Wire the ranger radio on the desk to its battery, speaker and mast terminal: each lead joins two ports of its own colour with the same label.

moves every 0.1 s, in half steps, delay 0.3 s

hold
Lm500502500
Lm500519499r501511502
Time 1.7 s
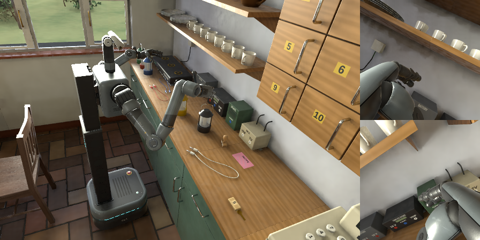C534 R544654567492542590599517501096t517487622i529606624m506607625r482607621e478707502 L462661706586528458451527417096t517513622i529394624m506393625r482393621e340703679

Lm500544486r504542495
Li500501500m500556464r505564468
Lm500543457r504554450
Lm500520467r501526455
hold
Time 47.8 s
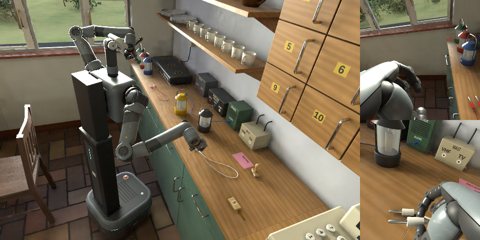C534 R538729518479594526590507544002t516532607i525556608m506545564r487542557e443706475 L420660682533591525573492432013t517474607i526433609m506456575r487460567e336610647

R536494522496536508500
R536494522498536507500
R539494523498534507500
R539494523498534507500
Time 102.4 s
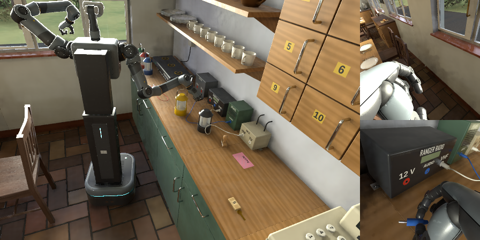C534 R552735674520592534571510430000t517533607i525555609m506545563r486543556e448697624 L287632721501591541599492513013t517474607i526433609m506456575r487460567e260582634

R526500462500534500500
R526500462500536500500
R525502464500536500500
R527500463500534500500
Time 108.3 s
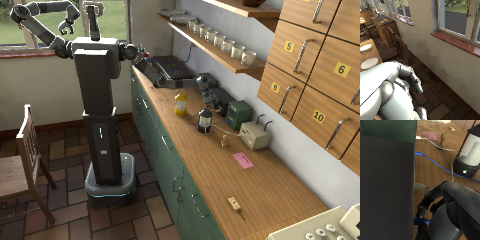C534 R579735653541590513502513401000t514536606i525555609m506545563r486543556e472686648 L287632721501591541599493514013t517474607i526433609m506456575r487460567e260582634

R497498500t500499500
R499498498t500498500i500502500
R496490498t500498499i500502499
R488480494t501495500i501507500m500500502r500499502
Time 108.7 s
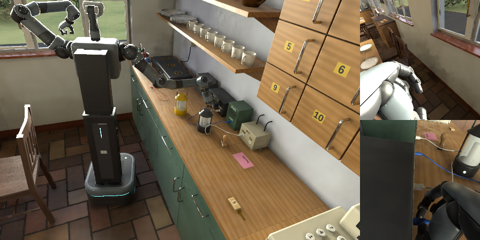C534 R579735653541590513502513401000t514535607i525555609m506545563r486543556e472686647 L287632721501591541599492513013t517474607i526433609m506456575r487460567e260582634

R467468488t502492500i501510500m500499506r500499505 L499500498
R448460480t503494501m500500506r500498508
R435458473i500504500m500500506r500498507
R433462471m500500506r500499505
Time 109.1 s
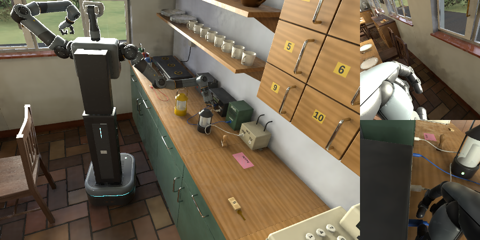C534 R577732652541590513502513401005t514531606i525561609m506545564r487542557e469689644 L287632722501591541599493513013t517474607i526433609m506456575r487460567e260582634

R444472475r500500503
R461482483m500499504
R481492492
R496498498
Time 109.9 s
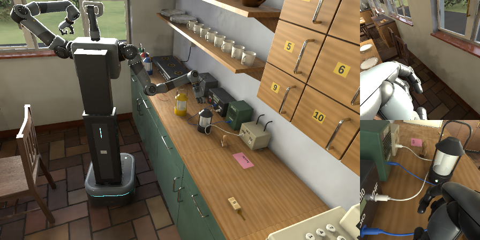C534 R559722645541590513502513401012t517526607i526567609m506543575r487540566e456696634 L287632721501591541599493513013t517474607i526433609m506456575r487460567e260582634

R450494563494472499500
R439494577492466499500
R434494584492464499500
R437494584493464501500e471510490
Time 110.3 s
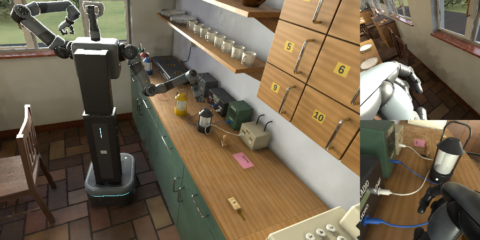C534 R555722650540591514508512401012t517526607i526567609m506543575r487541566e454697633 L287632721501591541599493513013t517474607i526433609m506456575r487460567e260582634

R437494584493464501500e477506490
R436494583493464498500e478506495
R436494583493464498500e482506497
R437494584493464498500e487504500
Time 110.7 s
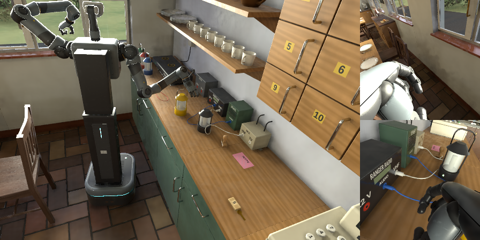C534 R540720670536591519537505407012t517526607i526567609m506543575r487541566e445701631 L287632722501591541599493513013t517474607i526433609m506456575r487460567e260582634

R435494585495464497500e491502502
R437494584495464497500e494502502
R437496581495464497500e497502505
R433496577495464497500e497502505
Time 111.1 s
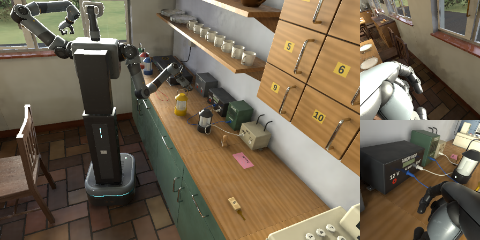C534 R526719690532592523561499421012t517526607i526567609m506543575r487541566e441702631 L287632721501591541599493513013t517474607i526433609m506456575r487460567e260582634

R425502566497464500500e492502496
R416510552498464501500e491498482
R409518534498464504500e503486459
R405524522501464507500e501482450
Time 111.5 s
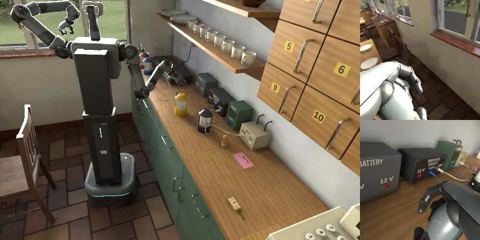C534 R513718706528592526578494438012t517526607i526567609m506543575r487541566e441702632 L287632721501591541599493513013t517474607i526433609m506456575r487460567e260582634

R401528518500464510500e489486455
R401526518499464508500e484488461
R401526518499464508500e486488467
R403528519499464508500e490490472
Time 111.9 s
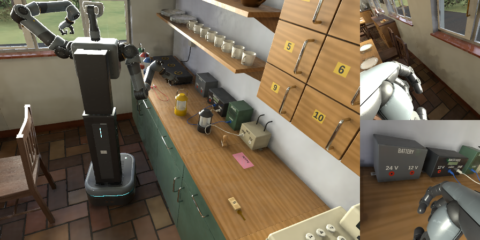C534 R490722716516593532594496465012t517526607i526567609m506543575r487541566e439699623 L287632721501591541599493513013t517474607i526433609m506456575r487460567e260582634

R403528519499464508500e494492479
R406526517498464507500e499494486
R424520515498472507500e501496492
R446514510499480506500e502496496
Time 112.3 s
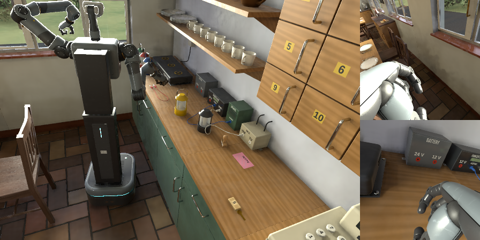C534 R471727720504594534599500489012t517526607i526567609m506543575r487541566e437698618 L287632721501591541599493513013t517474607i526433609m506456575r487460567e260582634

R472508507
hold
R500500500
R502500499498498501500
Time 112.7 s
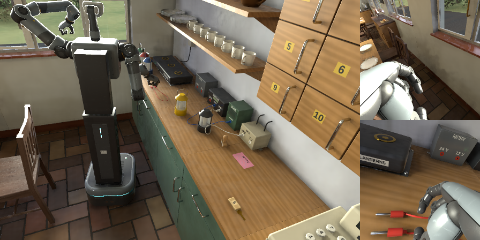C534 R452732723492594532599504511012t517526607i526567609m506543575r487541566e437697616 L287632721501591541599492513013t517474607i526433609m506456575r487460567e260582634

hold
R500500500500500500500
hold
R500502503
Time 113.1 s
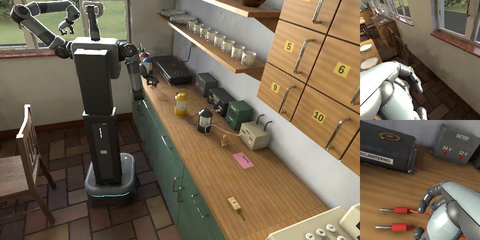C534 R452732723492595531599505512012t517526607i526567609m506543575r487541566e437697616 L287632721501591541599492513013t517474607i526433609m506456575r487460567e260582634

R497516513
R492532522
R490540526
R492540522503500500500
R494532512
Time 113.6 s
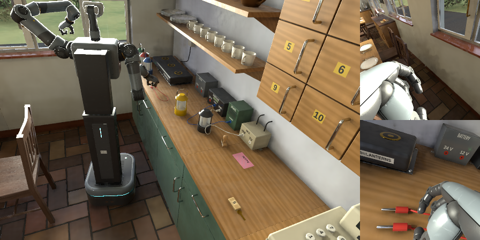C534 R452734725492595531599505512012t517526607i526567609m506543575r487541566e437697617 L287632721501591541599492513013t517474607i526433609m506456575r487460567e260582634

R497522503
R499510498
hold
hold
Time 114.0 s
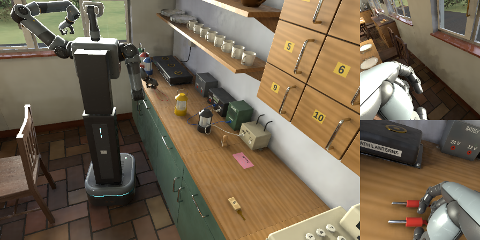C534 R450742729491594532599505512012t517526607i526567609m506543575r487541566e436699621 L287632722501591541599492513013t517474607i526433609m506456575r487460567e260582634

hold
hold
hold
Rt500504500i499495500
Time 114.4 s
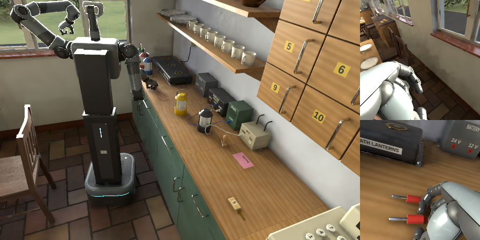C534 R450743729492594533599505512012t517526607i526566609m506543575r487541566e435699620 L287632721501591541599492513013t517474607i526433609m506456575r487460567e260582634

R501502502
hold
Rt500502500i499495500
Ri499495500
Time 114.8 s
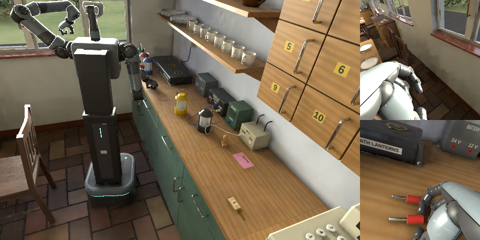C534 R450743729492594533599505512009t517528607i526564609m506543575r487541566e435699621 L287632721501591541599492513013t517474607i526433609m506456575r487460567e260582634

Rt500502500
Rt500498500i500499500
Rt501503499i500496498m500500499r500500499
Rt501508497i499492496m500500497r500500497
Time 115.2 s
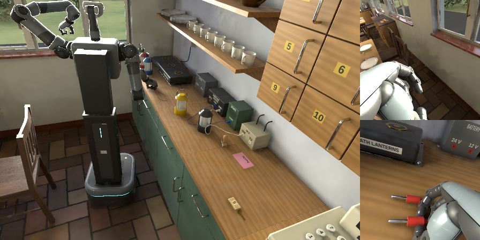C534 R450744729491594533599505512004t517531607i525559609m506543575r487541566e436699621 L287632721501591541599492513013t517474607i526433609m506456575r487460567e260582634

Rt502511496i499489494
Rt501511496m500500497r500500497
Ri499490495m500500497r500500497
Rt502511496m500500497
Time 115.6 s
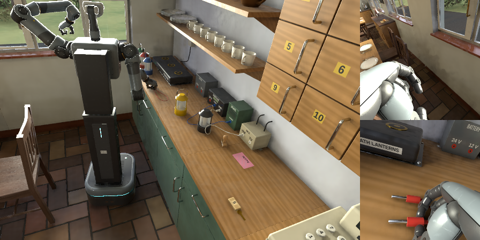C534 R450744729491594533599505512002t517531607i525557608m506544573r487541564e436699621 L287632721501591541599492513013t517474607i526433609m506456575r487460567e260582634

Rm500500497r500500497
Ri499490494m500500497r500500497
hold
Rt503511495m500500497r500501498
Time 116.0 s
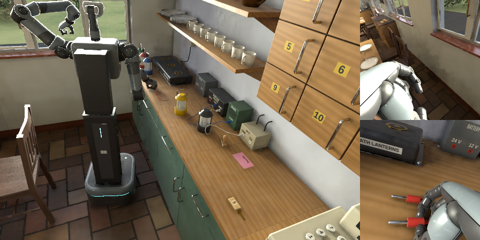C534 R450743729491594533599505512001t516532607i525556608m506544570r487541561e436699621 L287632721501591541599492513013t517474607i526433609m506456575r487460567e260582634

hold
hold
Rm500501498r500501499
hold
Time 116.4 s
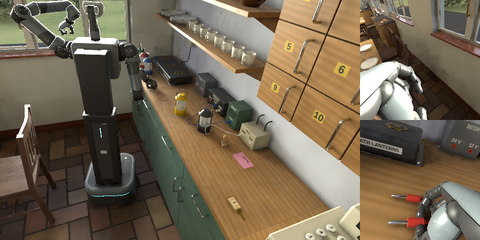C534 R450743729491594533599505512001t516532607i525556609m506544567r487541558e436699621 L287632721501591541599492513013t517474607i526433609m506456575r487460567e260582634

hold
R502476499e508498501
R504452499500502500500
R516440495500508500500
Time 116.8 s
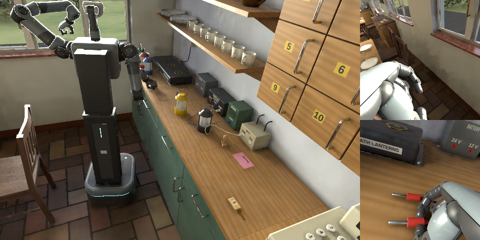C534 R450743729491594533599505512002t516532607i525556609m506545564r487542557e435699621 L287632721501591541599492513013t517474607i526433609m506456575r487460567e260582634

R531438491501518502500e499504511
R547454488501526504500e508504514
R558474486501532504500e518502513
R563482485503534503500e511502514
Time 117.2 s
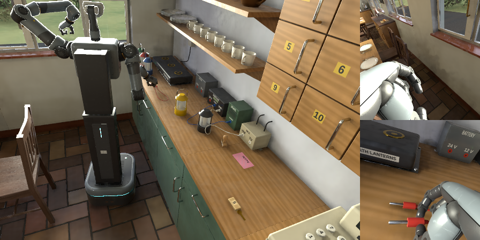C534 R452735729492594533599505509002t516532607i525556609m506545564r487542557e436699621 L287632721501591541599492513013t517474607i526433609m506456575r487460567e260582634

R563484485503534503500e498506517
R561484484501534502500e493510521
R560486485503536500500e498510522
R561490484503536503500e509504521
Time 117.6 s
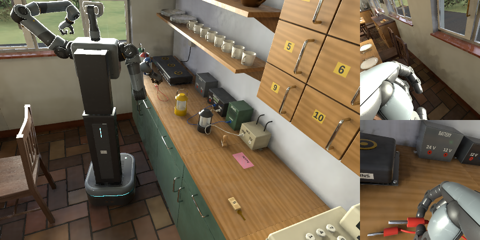C534 R464727726497593536599508486002t516532607i525556609m506545564r487542557e438700624 L287632721501591541599492513013t517474607i526433609m506456575r487460567e260582634

R563496485502534506500e521500519
R564502484503534507500e516502520
R566508483505534509500e506506523
R563510483505532509500
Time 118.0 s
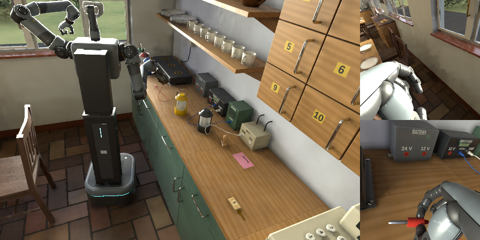C534 R479724721506592538590512458002t516532607i525556609m506545564r487542557e440701629 L287632721501591541599492513013t517474607i526433609m506456575r487460567e260582634

R561510484505532509500
R561512484505534509500
R564512484505534509500
R564510484505532509500
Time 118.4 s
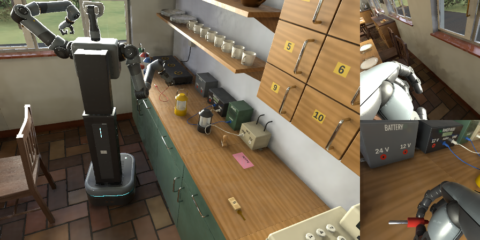C534 R492726718508592539577519439002t516532607i525556609m506545564r487542557e440702633 L287632721501591541599492513013t517474607i526433609m506456575r487460567e260583634

R564510484506532508500
R564512484508534507500
R563512483508534507500
R563510483508532507500
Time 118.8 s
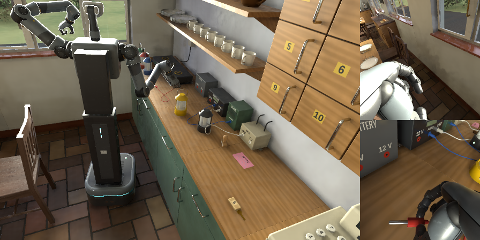C534 R506728714512591540558527423002t516532607i525556609m506545564r487542557e441704641 L287632721501591541599492513013t517474607i526433609m506456575r487460567e260583634

R563510485508532507500
R564512484508534504500
R564512484508534504500
R561510484511532504500
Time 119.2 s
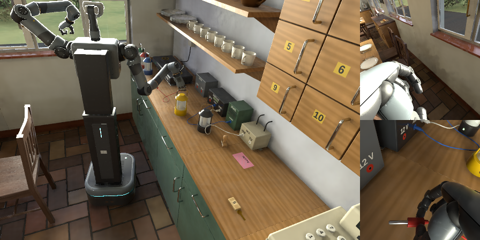C534 R520731710517589542535535413002t516532607i525556609m506545564r487542557e445703649 L287632721501591541599492513013t517474607i526433609m506456575r487460567e260583634

R558510486511530504500
R548508487507526502500
R534504491504518502500
R517502496503510500500e513492503
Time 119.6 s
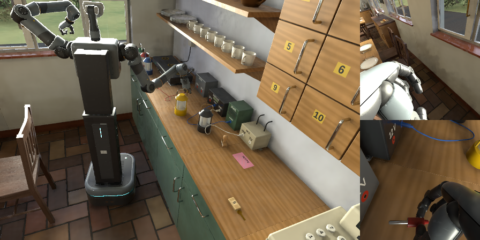C534 R535734707524587544510542410002t516532607i525556609m506545564r487542557e450701657 L287632721501591541599492513013t517474607i526433609m506456575r487460567e260583634

hold
hold
hold
hold
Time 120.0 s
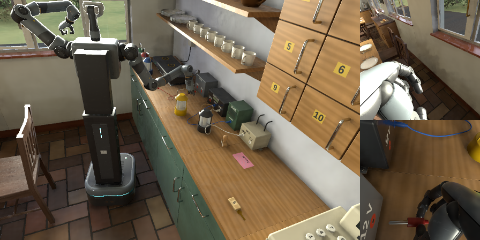C534 R543735705529585543496546411002t516532607i525556609m506545564r487542557e455698660 L287632722501591541599492513013t517474607i526433609m506456575r487460567e260582634

R512502506497504505500
R523506512496508511500
R527504514496508508500
R523502510498504504500
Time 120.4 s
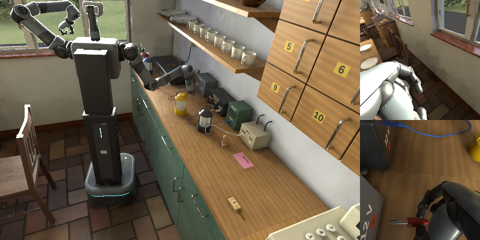C534 R543735705529586543496546411002t516532607i525556609m506545564r487542557e456697662 L287632721501591541599492513013t517474607i526433609m506456575r487460567e260582634

R519498508
R517496505500500500500
R515496506
R515498506
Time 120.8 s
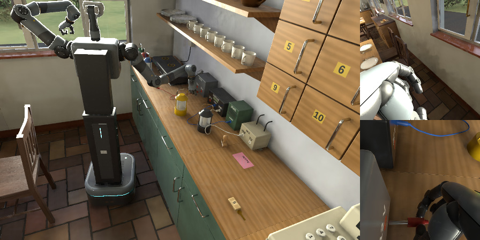C534 R549736707526588540490544411002t516532607i525556609m506545564r487542557e462693667 L287632722501591541599493513013t517474607i526433609m506456575r487460567e260582634

R511500504
hold
hold
hold
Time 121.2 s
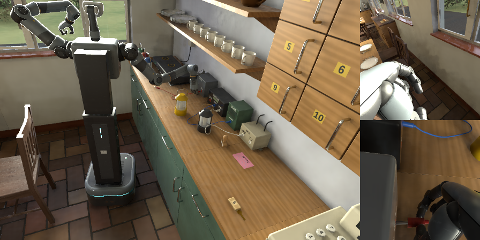C534 R551736708526588540490543410001t515532607i525556609m506545564r487542557e464691669 L287632721501591541599492513013t517474607i526433609m506456575r487460567e260582634

Rt504513494i499487493
R505498503t505520490i498481488
R511500507t506523488i499479486
R518500509t506523487i498479485
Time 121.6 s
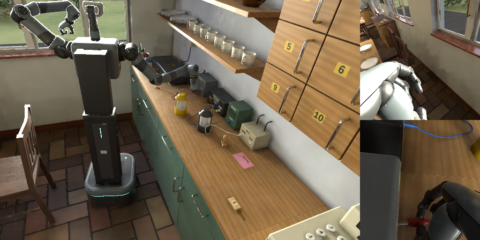C534 R552736709526588540490543411001t515532607i525556608m506545564r487542557e464691669 L287632721501591541599492513013t517474607i526433609m506456575r487460567e260582634

R522498511i498479484
R526500513
R526500513
R526500513
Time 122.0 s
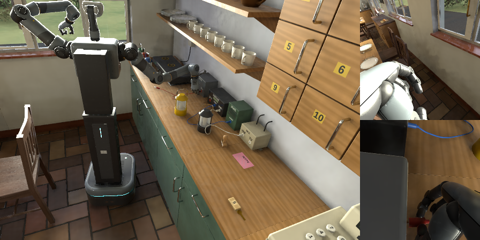C534 R554736709526588539489543410000t513534607i525556609m506545564r487542557e466688671 L286632721502591541599492513013t517474607i526433609m506456575r487460567e260582634

R523500512
R520500509
R520500509
hold
